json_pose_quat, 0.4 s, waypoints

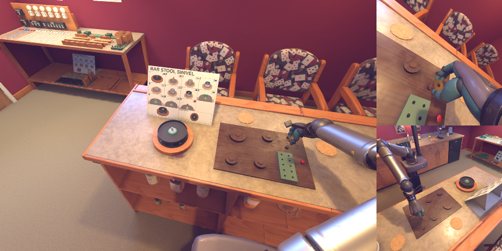R 666 -216 89, 0 0 -100, 99 -11 0, 25, tips 15 25 124, 24 64 125, 6 67 126, -10 41 57, -22 41 52. Base. Camera 21 169 773, 67 15 -73, 22 -98 0
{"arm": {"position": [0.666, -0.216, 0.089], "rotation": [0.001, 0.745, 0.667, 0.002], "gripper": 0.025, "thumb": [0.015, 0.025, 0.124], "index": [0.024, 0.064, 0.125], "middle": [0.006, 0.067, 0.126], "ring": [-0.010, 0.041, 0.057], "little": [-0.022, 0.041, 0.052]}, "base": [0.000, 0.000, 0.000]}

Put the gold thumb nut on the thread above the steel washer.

{"arm": {"position": [0.654, -0.101, 0.098], "rotation": [0.001, 0.698, 0.716, 0.001], "gripper": 0.011, "thumb": [0.016, 0.044, 0.120], "index": [0.022, 0.057, 0.123], "middle": [0.006, 0.056, 0.122], "ring": [-0.011, 0.042, 0.057], "little": [-0.022, 0.042, 0.051]}}
